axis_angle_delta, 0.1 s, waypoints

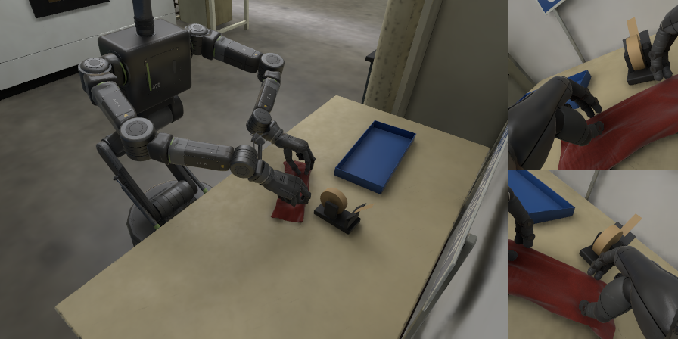R 725 -53 839, 8 29 -95, 90 39 19, 43, tips 14 18 124, 23 76 126, 6 76 125, -10 40 66, -22 39 60. L 676 77 840, 45 -5 -89, -84 -37 -40, 13, tips 15 -33 124, 24 -61 125, 6 -61 125, -10 -40 66, -21 -39 59. Base. Camera 1105 -717 1592, -48 60 -64, 78 63 0

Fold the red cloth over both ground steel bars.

right position: 0.0 0.0 -0.8; rotation: -0.38 -0.07 -0.92 1.0; thumb: 0.0 0.0 0.0; index: 0.0 0.0 0.0; middle: 0.0 0.0 0.0; ring: 0.0 0.1 0.0; little: 0.0 0.0 0.0
left position: 0.0 0.0 -0.8; rotation: 0.21 0.88 -0.42 0.1; gripper: 1.3; thumb: 0.0 0.1 0.0; index: 0.0 -0.1 0.0; middle: 0.0 0.0 0.0; ring: 0.0 0.0 0.1; little: 0.0 0.0 0.0
base: 0.0 0.0 0.0
